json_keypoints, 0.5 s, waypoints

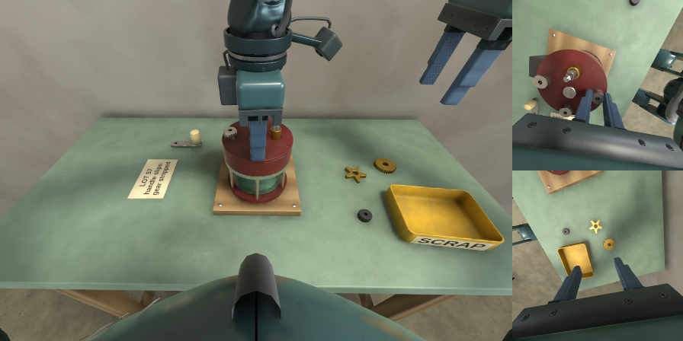R 428 -284 217, 0 0 -100, 100 -10 0, 60. L 359 -1 152, 0 0 -100, -100 -6 0, 20. Base. Head 0 46. Camera 110 0 355, 70 0 -72, 0 -100 0
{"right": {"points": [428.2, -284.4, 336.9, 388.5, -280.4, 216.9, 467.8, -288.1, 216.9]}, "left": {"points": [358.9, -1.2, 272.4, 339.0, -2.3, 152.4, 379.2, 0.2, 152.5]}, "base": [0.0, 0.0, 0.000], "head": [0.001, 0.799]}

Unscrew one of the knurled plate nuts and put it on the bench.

{"right": {"points": [428.2, -284.6, 336.8, 388.5, -280.6, 216.8, 467.8, -288.3, 216.8]}, "left": {"points": [359.0, -2.1, 271.9, 341.8, 16.1, 151.9, 376.4, -20.6, 152.0]}, "base": [0.3, 0.0, 0.000], "head": [0.000, 0.797]}
